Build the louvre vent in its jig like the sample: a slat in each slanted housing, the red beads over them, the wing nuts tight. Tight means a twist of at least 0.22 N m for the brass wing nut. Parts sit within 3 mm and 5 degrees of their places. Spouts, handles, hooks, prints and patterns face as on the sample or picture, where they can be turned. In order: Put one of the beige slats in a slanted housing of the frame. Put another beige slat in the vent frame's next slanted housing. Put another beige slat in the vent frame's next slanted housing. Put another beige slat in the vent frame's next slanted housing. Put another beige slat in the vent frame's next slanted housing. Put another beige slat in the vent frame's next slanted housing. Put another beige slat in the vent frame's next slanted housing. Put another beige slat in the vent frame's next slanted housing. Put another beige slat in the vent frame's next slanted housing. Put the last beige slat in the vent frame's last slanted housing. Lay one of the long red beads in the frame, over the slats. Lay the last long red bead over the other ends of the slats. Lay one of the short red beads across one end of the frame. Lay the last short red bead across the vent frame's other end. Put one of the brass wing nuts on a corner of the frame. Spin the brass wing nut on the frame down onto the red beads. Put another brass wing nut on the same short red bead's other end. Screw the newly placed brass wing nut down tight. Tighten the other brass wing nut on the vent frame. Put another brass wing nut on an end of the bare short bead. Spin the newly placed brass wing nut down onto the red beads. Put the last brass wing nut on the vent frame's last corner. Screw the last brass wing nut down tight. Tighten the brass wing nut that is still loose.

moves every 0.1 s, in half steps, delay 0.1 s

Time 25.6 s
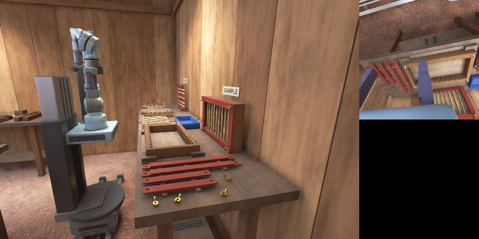C513 R395511461500600499479501598072e356446532

hold
B500496500
B500485500
B500471500
B500458500
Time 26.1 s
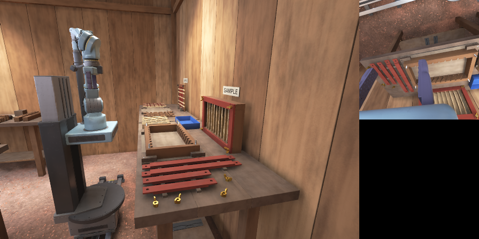C513 R396510458500600499479501598072e357446530

B501449500
B501444500
B500443500
B500447500
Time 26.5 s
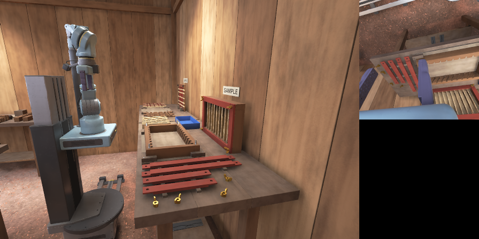C513 R401511435500600499479501598072e361446509

B500454500
B500463500
B500475500
B500489500
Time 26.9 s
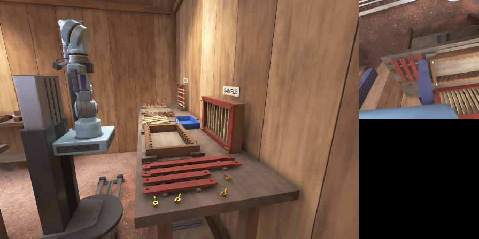C513 R405511417500600499479500598072e366446489

hold
hold
R504506511500508500500 B500499500
R509512526500518500500
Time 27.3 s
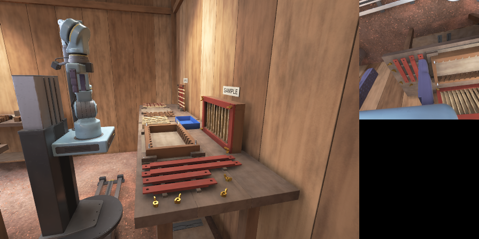C513 R405511416500600499480501598072e366446486

R517520549498532501500
R522530571497546503500
R527536586497556503500
R529538591499560503500
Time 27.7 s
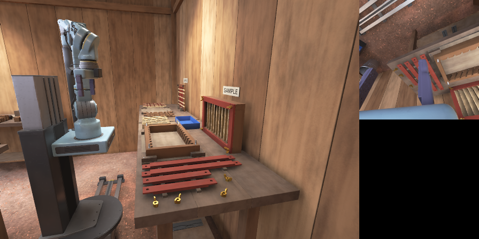C513 R410516428498600498507502600072e365444492

R530538593498560501500
R531538591496560501500
R529540591497560503500
R529538590499560503500
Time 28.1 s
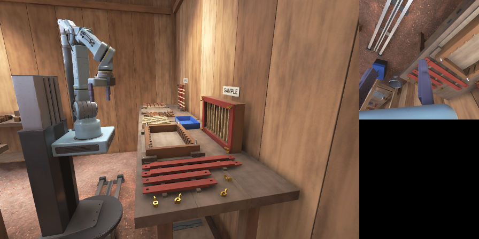C513 R416525448496600497550505587072e362444499

R529538590499560503500
R528538588497560503500
R531538589497560503500
R531538589499558503493
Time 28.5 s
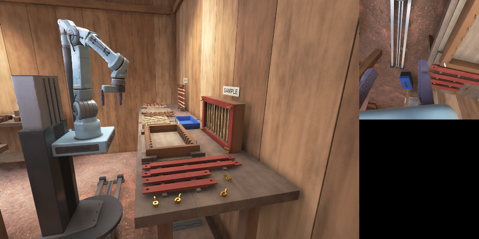C513 R423533467493600497582507556072e362443502

R529536590499556503500
R530538593499558503488
R531540595501558502500
R532540593501558502491
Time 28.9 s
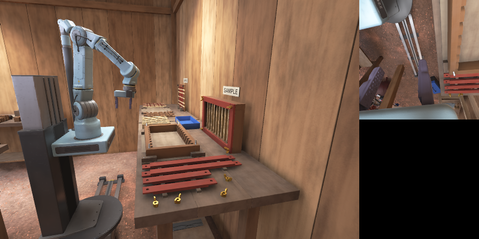C513 R430542488491600499598509517059e367444501

R532540595501558502500
R533538595501556504489
R532538595503554503500
R532540595503554501489e564518501
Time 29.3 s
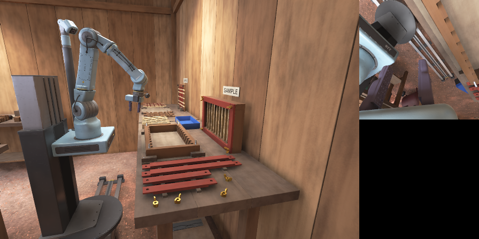C513 R436550508489599503596511475042e379446500

R533540596503556501500e568522506
R534540594503556503489
R534540594501554504500
R534538594501554502490
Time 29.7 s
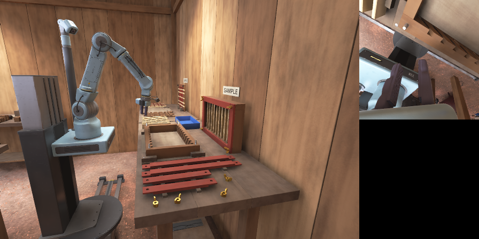C513 R443559529490599509578514439025e393450502

R535540596503554501500
R534540594503554501496
R535540589503554501500
R532538582503550501500e530528574
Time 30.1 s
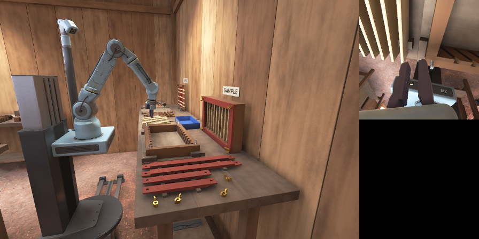C513 R450568550493599514547516413014e406457513

R526530563502540499500e515524573
R519520544501528497500e504516556
R512508521501516497500e500508532
R507502508e500502513
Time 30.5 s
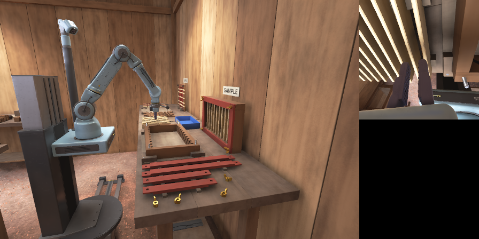C513 R455574563496599516523517404014e410462527

Re501502502
hold
hold
R506500500
R518500502e507508508
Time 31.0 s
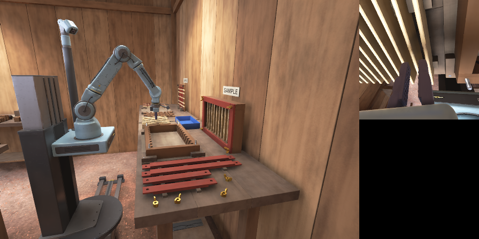C513 R455574563497599517522517404014e410462529

R532502508e512514521
R547500513e515520533
R556500515e517526538
R558500516e517528538
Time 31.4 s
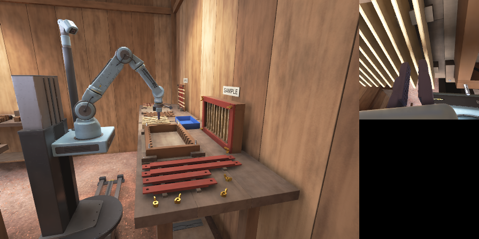C513 R464574565497599517522517404014e413466535

R549500513e515526533
R537500509e512520523
R521500505e506512513
Re504504505
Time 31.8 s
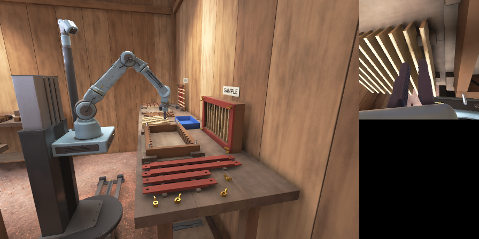C513 R472574568497599517522517404014e415470540

hold
hold
R502500499
R506506498496500499500
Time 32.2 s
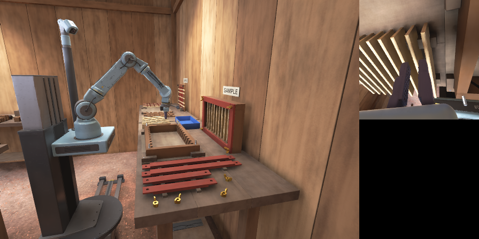C513 R473574568497599517522517404014e416471540

R513512495489500498500e500516530
R521522493482500496500e499528551
R524530490477500495500e499538564
R519534494482500498500e502536554
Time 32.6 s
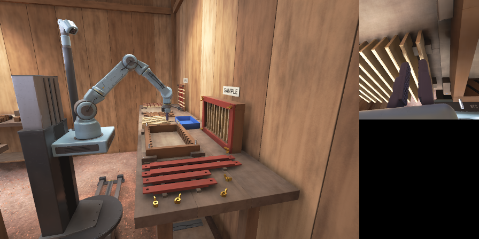C513 R477577567499600507522507403014e416474546

R510532499491500499500e502530542
R504526501495500498500e500522530
R499518503e498514520
R499510503e499508511
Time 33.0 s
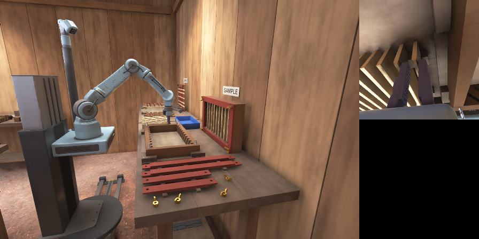C513 R479584566500600499522499402014e416481556

hold
hold
hold
R500500500500500500486
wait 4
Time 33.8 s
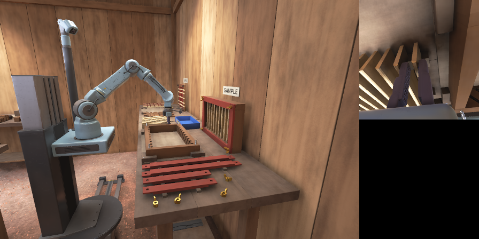C513 R479585567500600499522499402014e416482557

hold
hold
hold
R500492500
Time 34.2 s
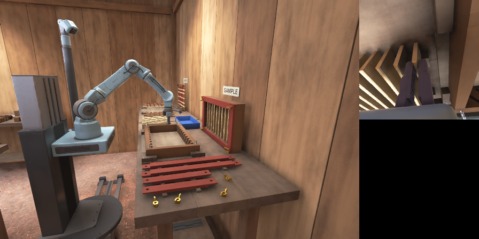C513 R479585567500600499522499402006e416482557

R500478500e488494508
R500456500e477484508
R500430500e471472495
R502414493503500501500
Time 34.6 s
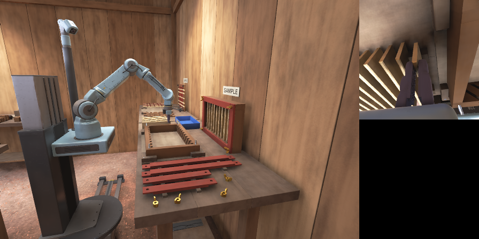C513 R479580567500600499522499402006e413480558

R501408485
R504428456505500502500
R508464423511500502500
R514490400516500505500
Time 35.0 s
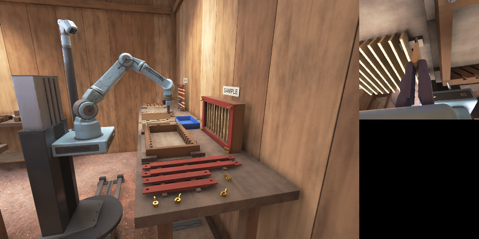C513 R479562562500600502522502403006e408471551

R512500394516500505500
R512502392516500505500
R512502394516500505500
R514504394516500503500
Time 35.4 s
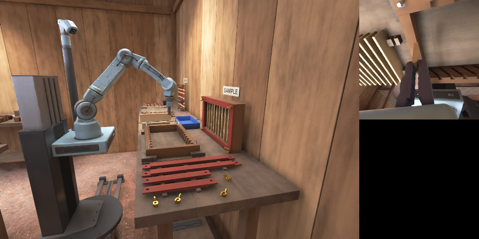C513 R482561539497599514522514404006e414467536

R514504394516500503500
R512502394516502505500
R512502394515500506500
R512502394516500503500
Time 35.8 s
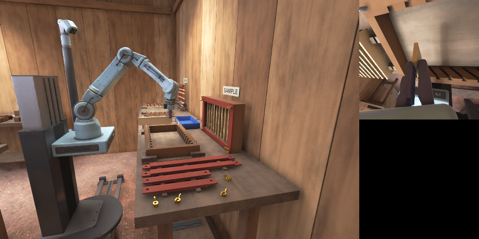C513 R485561513494596528521528406006e422469516

R514502392516500503500
R514502394516500505500
R514504394516500505500
R512504394516500503500e524536405
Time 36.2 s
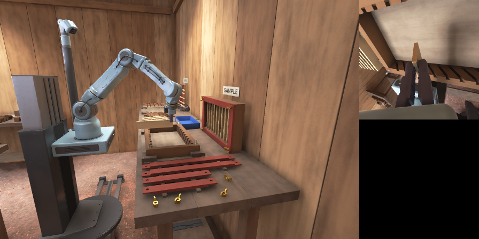C513 R487562493491592538521539410006e428474504

R512502394516500503500e519540401
R514500394516502503500
R514502394516500505500
R512502394516500505500
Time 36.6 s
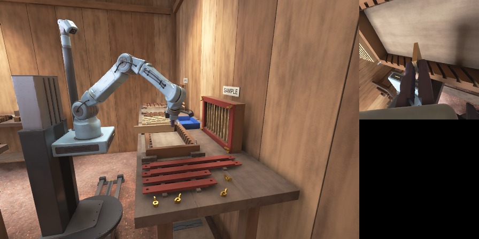C513 R490562469489587549519550415006e433483483

R514504392516500503500
R511510403514500504500
R509522416514500504500
R508532442511500502500
